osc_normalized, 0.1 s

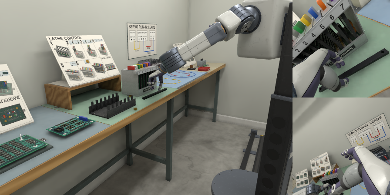R 470 -204 1233, 2 97 -23, 95 5 32, 96, tips 15 -12 123, 21 106 124, 4 106 125, -13 107 122, -28 104 102. L 566 287 863, 5 1 -100, -95 -30 -5, 36, tips 15 -21 124, 23 -72 125, 7 -72 125, -10 -40 66, -21 -39 59. Base. Camera -468 1159 1216, 76 -58 -29, -61 -79 -1

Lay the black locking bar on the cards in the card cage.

[0.000, 0.000, 0.000, 0.000, 0.000, 0.000, -1.00, 0.000, 0.000, 0.000, 0.000, 0.000, 0.000, 0.000, 0.000, 0.000, 0.000, 0.000, 0.000, 0.000, 0.000, 0.000, 0.003, 0.000, -0.009, -0.005, 0.012, -0.006, 0.25, 0.000, 0.000, 0.000, 0.000, 0.000, 0.000, 0.000, 0.000, 0.000, 0.000, 0.000, 0.000, 0.000, 0.000, 0.000, 0.000, 0.000, 0.000]
